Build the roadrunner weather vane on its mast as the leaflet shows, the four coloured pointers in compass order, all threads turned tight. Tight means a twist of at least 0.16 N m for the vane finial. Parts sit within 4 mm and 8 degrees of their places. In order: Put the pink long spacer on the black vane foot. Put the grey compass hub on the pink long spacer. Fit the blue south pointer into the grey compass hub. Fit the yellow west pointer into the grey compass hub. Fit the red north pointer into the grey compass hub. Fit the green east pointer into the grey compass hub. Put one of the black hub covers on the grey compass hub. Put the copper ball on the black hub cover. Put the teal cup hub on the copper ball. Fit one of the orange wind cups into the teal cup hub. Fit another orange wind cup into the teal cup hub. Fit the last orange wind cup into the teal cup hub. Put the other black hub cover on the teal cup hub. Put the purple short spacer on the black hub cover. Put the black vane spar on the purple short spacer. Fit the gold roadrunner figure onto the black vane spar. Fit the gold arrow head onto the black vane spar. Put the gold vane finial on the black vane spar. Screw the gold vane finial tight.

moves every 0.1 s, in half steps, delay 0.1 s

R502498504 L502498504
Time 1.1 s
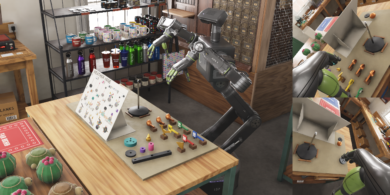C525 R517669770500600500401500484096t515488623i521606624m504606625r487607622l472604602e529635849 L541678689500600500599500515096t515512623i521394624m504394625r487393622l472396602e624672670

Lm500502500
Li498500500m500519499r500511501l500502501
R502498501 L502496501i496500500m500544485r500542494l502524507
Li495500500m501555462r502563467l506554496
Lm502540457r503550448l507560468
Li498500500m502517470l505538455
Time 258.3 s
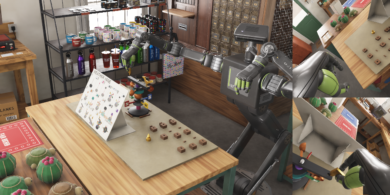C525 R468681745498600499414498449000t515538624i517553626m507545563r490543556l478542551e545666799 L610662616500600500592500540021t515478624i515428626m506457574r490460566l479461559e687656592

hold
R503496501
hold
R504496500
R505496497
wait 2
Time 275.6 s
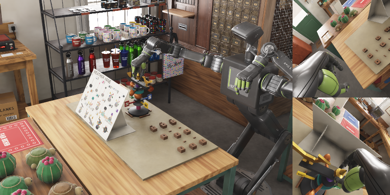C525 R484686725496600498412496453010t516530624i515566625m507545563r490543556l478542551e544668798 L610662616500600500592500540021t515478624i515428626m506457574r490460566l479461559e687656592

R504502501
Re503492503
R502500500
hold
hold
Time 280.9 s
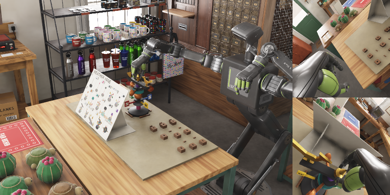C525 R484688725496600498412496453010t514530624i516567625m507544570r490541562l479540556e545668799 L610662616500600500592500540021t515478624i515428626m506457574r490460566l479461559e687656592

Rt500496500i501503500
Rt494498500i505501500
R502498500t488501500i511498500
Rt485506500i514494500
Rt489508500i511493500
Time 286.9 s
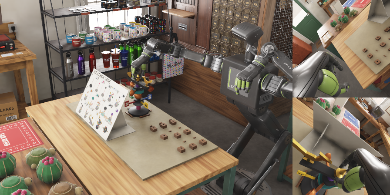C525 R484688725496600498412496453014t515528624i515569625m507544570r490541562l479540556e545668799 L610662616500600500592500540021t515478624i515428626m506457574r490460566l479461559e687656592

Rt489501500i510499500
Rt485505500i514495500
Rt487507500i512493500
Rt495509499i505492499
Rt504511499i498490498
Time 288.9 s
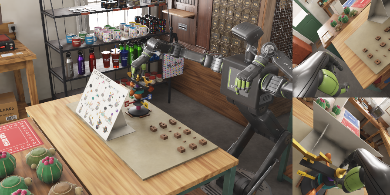C525 R484688725496600498412496453015t515527624i515570625m507544570r490541562l479540556e545668799 L610662616500600500592500540021t515478624i515428626m506457574r490460566l479461559e687656592

Rt486503500i513496500
Rt486507500i514493500
Rt492508499i508493499
Rt501510499i501491499
Rt508512498i495488497
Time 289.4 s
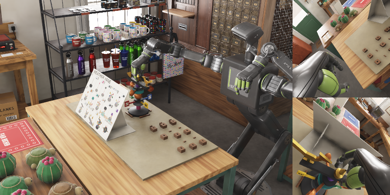C525 R484688725496600498412496453006t499533624i531563625m507544570r490541562l479540556e545668799 L610662616500600500592500540021t515478624i515428626m506457574r490460566l479461559e687656592

Rt510512499i494488497
Rt511508499i494491497
Ri494492497
Rt511508498i494492497
Rt512509497i494491496
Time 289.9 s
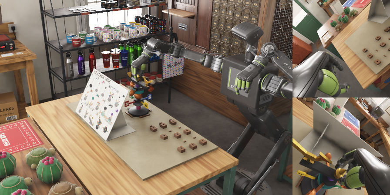C525 R484688725496600498412496453004t503534624i527562625m507544570r490541562l479540556e545668799 L610662616500600500592500540021t515478624i515428626m506457574r490460566l479461559e687656592

Rt512510497i494491496
Rt512511496i494490496
Rt511512496i494489496
Rt510513496i495488496
Rt509513496
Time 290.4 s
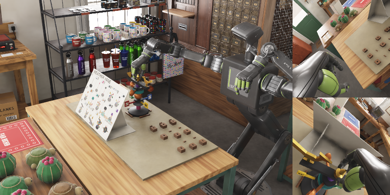C525 R484688725496600498412496453010t511530624i518566625m507544570r490541562l479540556e545668799 L610662616500600500592500540021t515478624i515428626m506457574r490460566l479461559e687656592

Rt503499500i498501500
Rt501496500i499504500
Ri501504500
Rt495498500i506502500
Rt488502500i511498500
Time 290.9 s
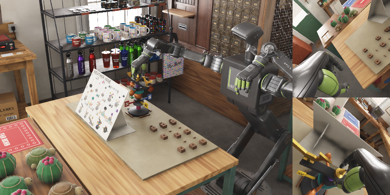C525 R484688725496600498412496453016t515527624i516571625m507544570r490541562l479540556e545668799 L610662616500600500592500540021t515478624i515428626m506457574r490460566l479461559e687656592

Rt485506500i514494500
Rt489508499i511492499
Rt497509499i504492499
Rt505511499i496490498
Rt509512498i493488497
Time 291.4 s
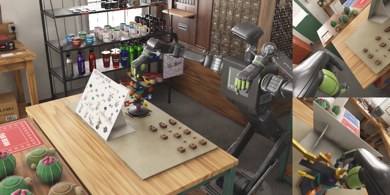C525 R484688725496600498412496453003t500535624i531562624m507544570r490541562l479540556e545668799 L610662616500600500592500540021t515478624i515428626m506457574r490460566l479461559e687656592

Rt511509500i494491498
R502498500t511508499
Rt511508499i495491497
Rt511509497i494491496
Rt512510497i493491496
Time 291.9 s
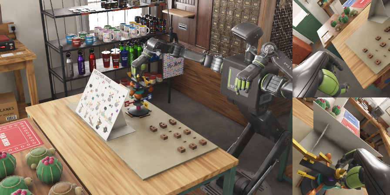C525 R484688725496600498412496453005t504534625i527562625m507544570r490541562l479540556e545668799 L610662616500600500592500540021t515478624i515428626m506457574r490460566l479461559e687656592

Rt512510496i493490496
Rt512512496i494489496
Rt511513496i496488496
Rt509514496i497488497
Rt503500500i498500500
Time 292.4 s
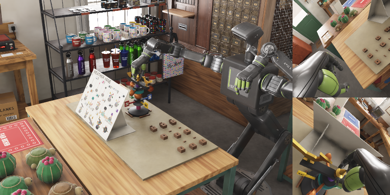C525 R484688725496600498412496453011t514530625i517567625m507544570r490541562l479540556e545668799 L610662616500600500592500540021t515478624i515428626m506457574r490460566l479461559e687656592

Rt501497499i499503499
Rt500496499i500503499
Rt496497499i503502499
Rt490500500i509500500
Rt485505500i513496500
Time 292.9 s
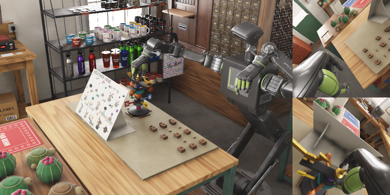C525 R484688725496600498412496453016t514526624i517571624m507544570r490541562l479540556e545668799 L610662616500600500592500540021t515478624i515428626m506457574r490460566l479461559e687656592

Rt486508500i513493500
Rt494508500i507492500
Rt502510500i499490499
Rt509512499i494488498
Rt510512498i494488497
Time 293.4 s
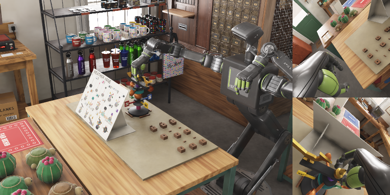C525 R484688725496600498412496453002t500535624i530561624m507544570r490541562l479540556e545668799 L610662616500600500592500540021t515478624i515428626m506457574r490460566l479461559e687656592

Rt511508499i495492497
R502498500t511507499i494492497
Rt512508498
Rt512509497i494491496
Rt512510497i494491496
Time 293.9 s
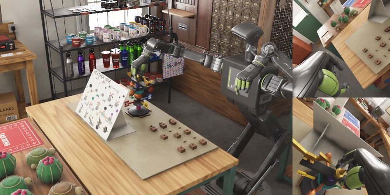C525 R484688725496600498412496453005t504533624i526563625m507544570r490541562l479540556e545668799 L610662616500600500592500540021t515478624i515428626m506457574r490460566l479461559e687656592

Rt512511496i493490496
Rt511512496i494489496
Rt510513496i496488496
hold
Rt502498500i499502500
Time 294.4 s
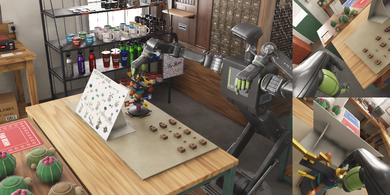C525 R484688725496600498412496453010t514530624i516566625m507544570r490541562l479540556e545668799 L610662616500600500592500540021t515478624i515428626m506457574r490460566l479461559e687656592

Rt500495500i499505500
Rt498496500i501504500
Rt493498500i507501500
Rt487503500i512497500
Rt486506500i514494500
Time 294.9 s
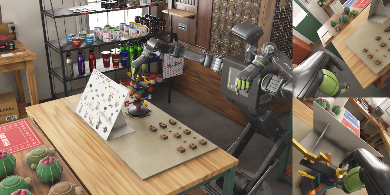C525 R484688725496600498412496453016t511526624i520570625m507544570r490541562l479540556e545668799 L610662616500600500592500540021t515478624i515428626m506457574r490460566l479461559e687656592

Rt490508499i509493499
Rt499509499i502492499
Rt507512499i496489498
Rt510513498i494488497
Rt511508499i495491497
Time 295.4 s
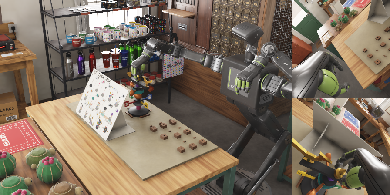C525 R484688725496600498412496453002t501536624i529561624m507544570r490541562l479540556e545668799 L610662616500600500592500540021t515478624i515428626m506457574r490460566l479461559e687656592

Ri495491497
Rt511508499i494492497
Rt511508498i493492497
Rt512509497i493491496
Rt512510496i494490496
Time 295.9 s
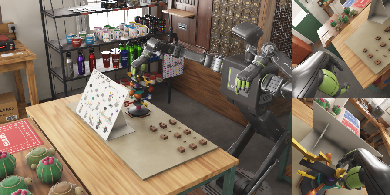C525 R484688725496600498412496453006t505533624i524564625m507544570r490541562l479540556e545668799 L610662616500600500592500540021t515478624i515428626m506457574r490460566l479461559e687656592

Rt512511496i495489496
Rt510513496i496489496
Rt508513496
Rt503499500i498501500
Rt501496500i499504500
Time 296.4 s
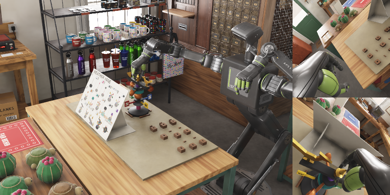C525 R484688725496600498412496453010t515530624i516567625m507544570r490541562l479540556e545668799 L610662616500600500592500540021t515478624i515428626m506457574r490460566l479461559e687656592

Rt500496500i499504500
Rt496497500i504502500
Rt489501500i510499500
Rt485505500i514495500
Rt487507500i512493500
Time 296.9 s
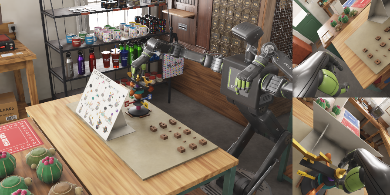C525 R484688725496600498412496453015t508527625i523570625m507544570r490541562l479540556e545668799 L610662616500600500592500540021t515478624i515428626m506457574r490460566l479461559e687656592

Rt495509499i505492499
Rt504511499i498490498
Rt510513498i494488497
Rt511509499i494491497
Rt511508499
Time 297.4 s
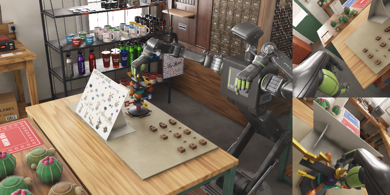C525 R484688725496600498412496453001t501536624i529561625m507544570r490541562l479540556e545668799 L610662616500600500592500540021t515478624i515428626m506457574r490460566l479461559e687656592

Ri495491497
Rt511508498i494491497
Rt512509497i493491496
Rt513510496i493491496
Rt512511496i494490496
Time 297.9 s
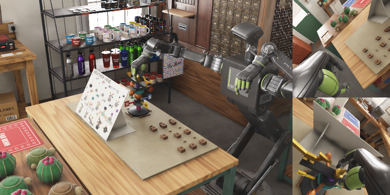C525 R484688725496600498412496453007t506532624i523564625m507544570r490541562l479540556e545668799 L610662616500600500592500540021t515478624i515428626m506457574r490460566l479461559e687656592

Rt511512496i495489496
Rt510513496
Rt504500500i497500500
Rt502498500i499502500
Rt500496500i499504500
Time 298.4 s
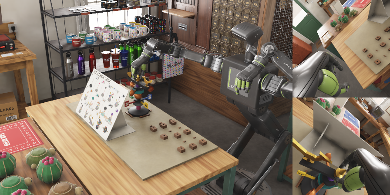C525 R484688725496600498412496453012t515529624i515568625m507544570r490541562l479540556e545668799 L610662616500600500592500540021t515478624i515428626m506457574r490460566l479461559e687656592

Rt498497500i502503500
R502498500t492499500i508500500
Rt486503500i513496500
Rt486507500i514493500
Rt492508499i508493499
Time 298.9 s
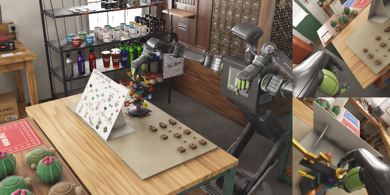C525 R484688725496600498412496453014t504528625i526568625m507544570r490541562l479540556e545668799 L610662616500600500592500540021t515478624i515428626m506457574r490460566l479461559e687656592

Rt500510499i500491499
Rt507512498i494488497
Rt510512498i494488497
Rt511508499i495491497
Rt511508499i495491497
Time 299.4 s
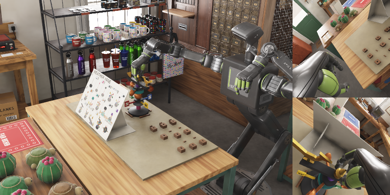C525 R484688725496600498412496453002t501536624i529561625m507544570r490541562l479540556e545668799 L610662616500600500592500540021t515478624i515428626m506457574r490460566l479461559e687656592

Rt511508499i494492497
Rt512509498i494491497
Rt512509497i493491496
Rt513510496i494490496
Rt512512496i494489496
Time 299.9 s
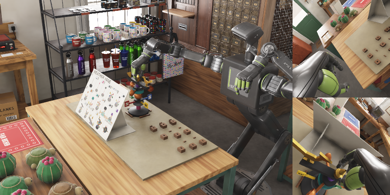C525 R484688725496600498412496453008t507532624i522565625m507544570r490541562l479540556e545668799 L610662616500600500592500540021t515478624i515428626m506457574r490460566l479461559e687656592

Rt511513496i496488496
hold
Rt503499500i498501500
Rt501496500i499504500
Ri500504500
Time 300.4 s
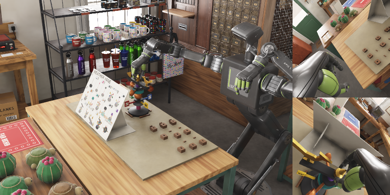C525 R484688725496600498412496453012t515529625i515568625m507544570r490541562l479540556e545668799 L610662616500600500592500540021t515478624i515428626m506457574r490460566l479461559e687656592

Rt494498499i505502499
Rt488502500i511498500
Rt485506500i514494500
Rt489508500i511492500
Rt497509499i504492499
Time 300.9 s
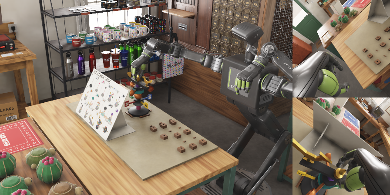C525 R484688725496600498412496453011t501530625i528567625m507544570r490541562l479540556e545668799 L610662616500600500592500540021t515478624i515428626m506457574r490460566l479461559e687656592

Rt505511499i496490498
Rt509512498i493488497
Rt511508499i494491497
Rt511508499i495491497
Rt511508499i495491497
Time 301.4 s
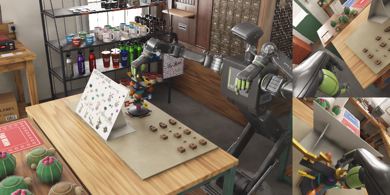C525 R484688725496600498412496453003t502535624i528562625m507544570r490541562l479540556e545668799 L610662616500600500592500540021t515478624i515428626m506457574r490460566l479461559e687656592

Rt512509498i495491497
Rt512510497i494491496
Rt513510496i494490496
Rt512511496i493490496
Rt512513496
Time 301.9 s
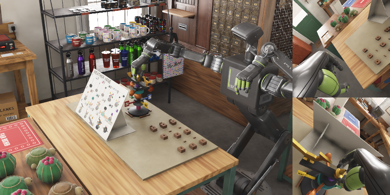C525 R484688725496600498412496453009t508531624i521565625m507544570r490541562l479540556e545668799 L610662616500600500592500540021t515478624i515428626m506457574r490460566l479461559e687656592

Ri497488496
Rt503500500i497500500
Rt501497500i498503500
Rt500496499i499504499
Rt497497499i503502499
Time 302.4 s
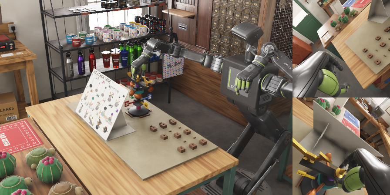C525 R484688725496600498412496453014t515528625i515569625m507544570r490541562l479540556e545668799 L610662616500600500592500540021t515478624i515428626m506457574r490460566l479461559e687656592

R502498500t491500500i509499500
Rt486504500i514495500
Rt486507500i513493500
Rt494509500i507493500
Rt502511499i499491499
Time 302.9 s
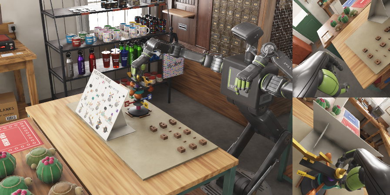C525 R484688725496600498412496453009t499531624i530565625m507544570r490541562l479540556e545668799 L610662616500600500592500540021t515478624i515428626m506457574r490460566l479461559e687656592

Rt509513498i494488497
Rt510512498i494488496
Rt511508499i495491497
Ri494491497
Rt512508498
Rt512509498i493491497
